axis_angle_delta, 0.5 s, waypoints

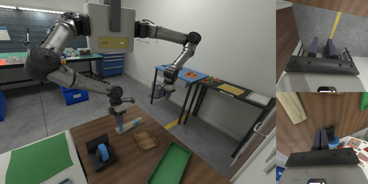R 428 -87 144, 35 6 -94, 92 17 35, 1. L 379 280 209, 0 0 -100, -99 -14 0, 25. Base. Camera 938 -286 644, -75 45 -48, 47 88 8

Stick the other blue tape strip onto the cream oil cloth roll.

right position: -4.4 6.5 -6.0; rotation: 0.19 -0.98 0.03 7.1; gripper: 0.0
left position: 0.0 0.0 0.0
base: 0.0 0.0 0.0
